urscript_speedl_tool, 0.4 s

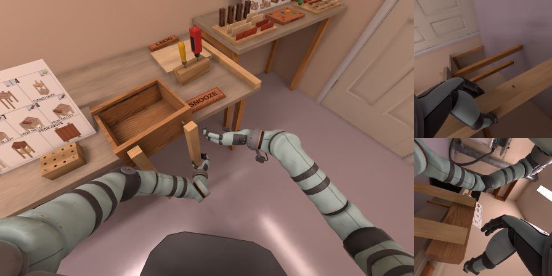R 16 431 314, -54 39 75, -83 -36 -41, 64, tips 12 1 105, 18 77 106, 4 78 105. L -71 728 356, -57 46 68, -77 -1 -64, 34, tips 13 -14 105, 18 -61 105, 4 -61 106. Base. Head 8 44. Camera 1282, -2 83 55, 100 3 0

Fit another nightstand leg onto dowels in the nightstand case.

speedl(in_tool([0.117, 0.043, 0.101, -0.19, -0.19, -0.65]), a=5) # right
rq_move(51) # right
set_thumb([0.000, 0.000, 0.000]) # right
set_index([0.000, 0.000, 0.000]) # right
set_middle([0.000, 0.000, 0.000]) # right
speedl(in_tool([0.000, 0.000, 0.000, 0.00, 0.00, 0.00]), a=5) # left
rq_move(196) # left
set_thumb([0.000, 0.000, 0.000]) # left
set_index([0.000, 0.000, 0.000]) # left
set_middle([0.000, 0.000, 0.000]) # left
set_base([0.000, 0.000, 0.000])
set_head([0.00, 0.00])
